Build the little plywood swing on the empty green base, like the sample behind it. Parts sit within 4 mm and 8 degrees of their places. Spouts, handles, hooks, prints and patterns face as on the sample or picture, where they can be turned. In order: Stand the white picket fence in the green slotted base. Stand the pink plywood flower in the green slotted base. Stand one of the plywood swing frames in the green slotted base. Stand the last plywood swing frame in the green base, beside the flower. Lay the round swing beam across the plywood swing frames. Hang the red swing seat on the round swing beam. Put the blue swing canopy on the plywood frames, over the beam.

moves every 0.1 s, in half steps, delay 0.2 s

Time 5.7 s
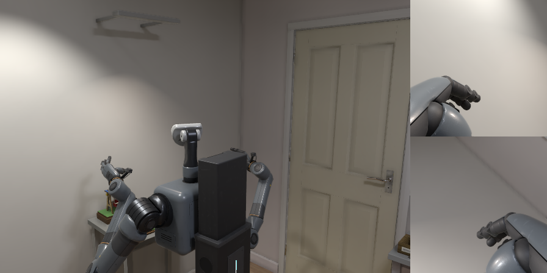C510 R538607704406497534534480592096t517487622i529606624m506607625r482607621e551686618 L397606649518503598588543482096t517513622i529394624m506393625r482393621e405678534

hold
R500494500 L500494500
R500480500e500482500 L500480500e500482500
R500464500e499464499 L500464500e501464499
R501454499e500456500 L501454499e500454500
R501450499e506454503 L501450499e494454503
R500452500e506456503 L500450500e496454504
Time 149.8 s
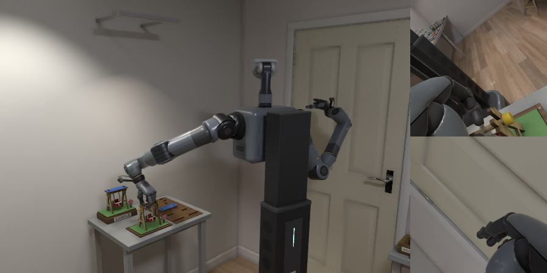C510 R665541757423497563563480575096t517487622i529606623m506607625r482607621e649620672 L429663655504600500418503557003t517470608i525444609m506456567r487459559e456580609

Lt500502500i500499500
Lt500503500i500498500
Lt500503500i500497500
Lt500506500i501491500m500500503r500501503
Lt501503499m500501505r500501505
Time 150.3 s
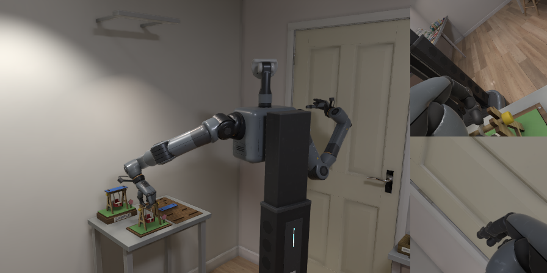C510 R664541757423497563563480575096t517487622i529606624m506607625r482607621e649620672 L429663655504600500418503557006t517472608i525442609m506456567r487459559e456580609

Lt500501499m500500505r500501505
Lm500500505r500500504
Lt500499500i500499500r500500503
hold
L500496500
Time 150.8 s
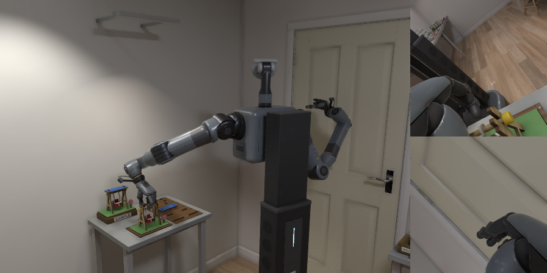C510 R665541757423497563563480575096t517487622i529606623m506607625r482607621e649620672 L429663656504600500418503557013t517474608i526434609m506456573r487460565e456580609

L500480500
L501462501
L501440507
L506430514e489458492
L503450511e491464494
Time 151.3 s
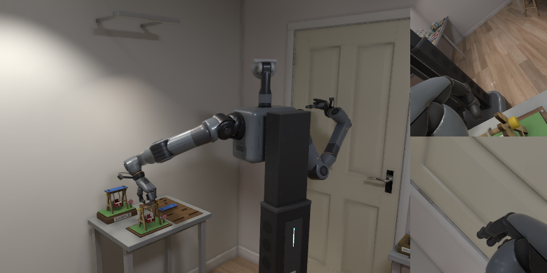C510 R664541757423497563563480575096t517487622i529606623m506607625r482607621e649620672 L429655656504600500418503557013t517474608i526434609m506456575r487460566e455576607

hold
hold
L500500500
hold
Lt500502504i500496506
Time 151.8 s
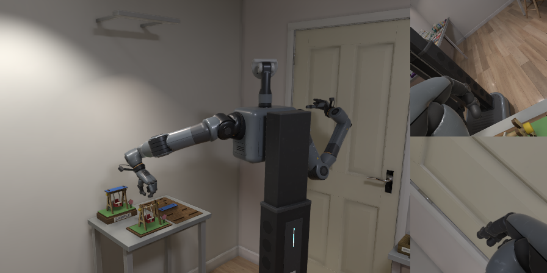C510 R664541757423497563563480575096t517487622i529606623m506607625r482607621e649620672 L429649658504600500418503556013t517474608i526434609m506456575r487460566e454572607

L500500500t499512512i501484514
Lt499527515i502470515
Lt500534510i503470509
Lt501526503i502478501
Li501490498
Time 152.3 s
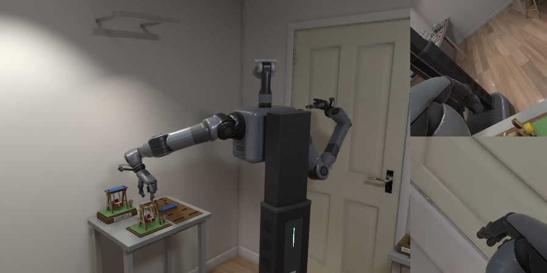C510 R665541757423497563563480575096t517487622i529606623m506607625r482607621e649620672 L429649658504600500418504556051t516498623i528405626m506456575r487460566e454572607

Lt500506499
hold
hold
L499492496507494499500t500497501i500502501
L498486490513486498500t500492502i499508501
L497490483517478497500t500487502i499511501
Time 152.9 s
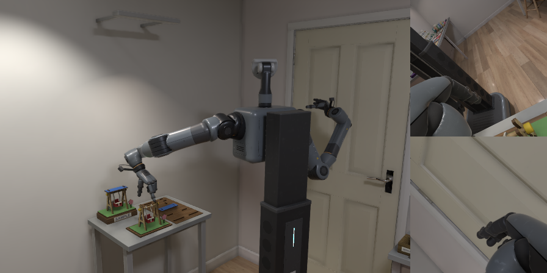C510 R665541757423497563563480575096t517487622i529606624m506607625r482607621e649620672 L429649658505600501417503556070t517513622i529397624m506456575r487460566e454572607

L498498479520472497500t500489501i499511500
L498504479521470496500t500488500i499509499
L497506480521468496500t500490499i499509499
L497506480521468496500t500490500i499510500
L498504482521470496500t500488500i499512500
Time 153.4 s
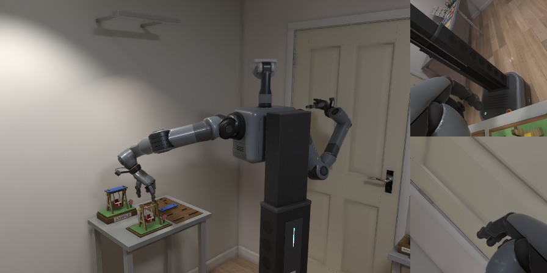C510 R665541757423497563563480575096t517487622i529606623m506607625r482607621e649620672 L429648653504598522405497532043t517495624i527414625m506456575r487460566e457564595

L500504480521470496500t500488500i499512500
L500506480523470497500i499511500
L500506480523470497500t500493500i500505500
L498506482521470496500t500503500
L498508482521470496500t500498500i499506499m500500499r500500499e528512460
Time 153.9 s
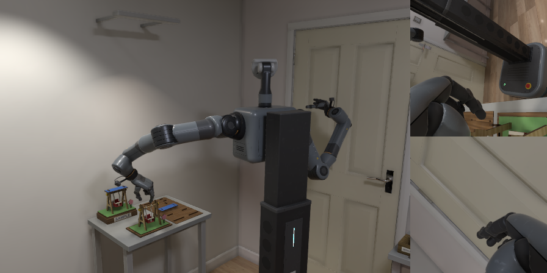C510 R665541757423497563563480575096t517487622i529606623m506607625r482607621e649620672 L428649649498591541400497503021t517481624i526430625m506456575r487460566e461557585

Re500500500 L500508480521470496500t500499500i500502500m500500501r500500501e540534447
L501508479523470497500t500495500e549548444
L501506479521470498500t500498500i500500499m500500501r500500501e555556447
L500504480520470497500t500494499i500504499m500500498r500500498e559558454
L500506483521470496500t500498500i500499500m500500499r500500499e563564461
